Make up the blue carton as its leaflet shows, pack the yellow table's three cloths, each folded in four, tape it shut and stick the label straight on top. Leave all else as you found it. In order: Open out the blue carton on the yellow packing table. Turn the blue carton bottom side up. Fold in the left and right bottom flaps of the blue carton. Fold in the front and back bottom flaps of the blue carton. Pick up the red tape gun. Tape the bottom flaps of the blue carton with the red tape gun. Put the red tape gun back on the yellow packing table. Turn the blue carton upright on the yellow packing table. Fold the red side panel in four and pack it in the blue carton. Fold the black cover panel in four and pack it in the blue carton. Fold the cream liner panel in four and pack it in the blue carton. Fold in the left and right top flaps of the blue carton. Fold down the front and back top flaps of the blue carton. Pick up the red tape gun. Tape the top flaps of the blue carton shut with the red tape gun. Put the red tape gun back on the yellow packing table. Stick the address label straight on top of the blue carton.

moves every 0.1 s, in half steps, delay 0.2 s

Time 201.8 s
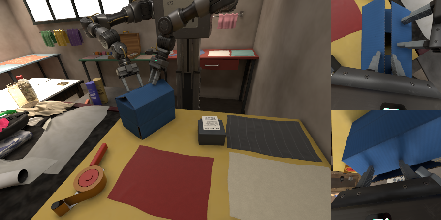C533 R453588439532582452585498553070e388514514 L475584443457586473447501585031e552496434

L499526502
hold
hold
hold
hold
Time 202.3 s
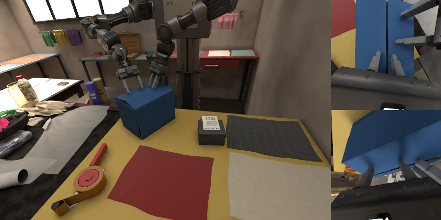C533 R453589438530582452585500553070e389514513 L475588444457586473447500585030e552499434

L501510498
hold
hold
L504510498
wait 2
L501510498
hold
L501510498
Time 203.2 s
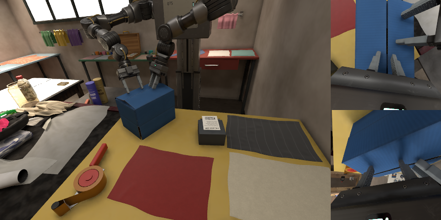C533 R453589438530582452585500553070e389514513 L475589444457586473447500585030e552500434

hold
R498502499
hold
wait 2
R493484510500500500490 L504510498
R486468520
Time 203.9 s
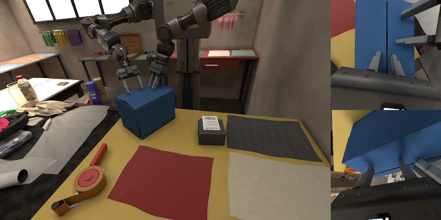C533 R453589438530582452585500553070e389515513 L475589444457586473447500585030e552500434

R482460522
R483468517499498502495 L501510498
R480478508499488509500
R475488497498478516500 L501510498
R472496487496472519500 L501510498
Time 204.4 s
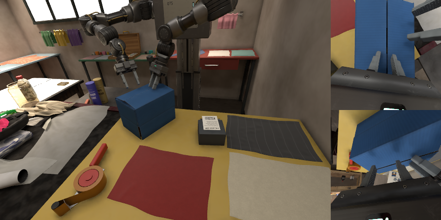C533 R449582443530582451584501554055e385509518 L475589444457586473447500585030e552500434

R472502485495470521500 L501512498
R470506483496470522500
R470504483496472522500
R471502482495472521500
R470504483495472521500 L504510498
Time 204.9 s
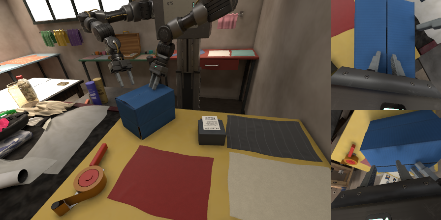C533 R442582439526586456565519574055e386506516 L475590444457586473447500585030e552501434

R470504483495472521500
R470502483496470522500 L503512500
R471502482496470522500e507482487
R470502481496472522500e507480487
R468502482495472521500e508482486
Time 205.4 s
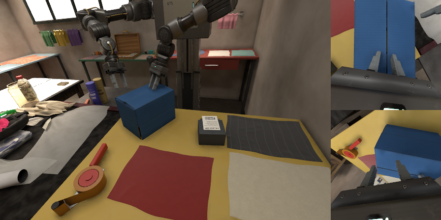C533 R435582435522588458541531586055e387503513 L475591444457586473447500585030e552501434

R470504483495472521500 L502510497
R471502482495472521500
R471502482495472521500
R468504482496470522500 L502510497
R468504482496470522500
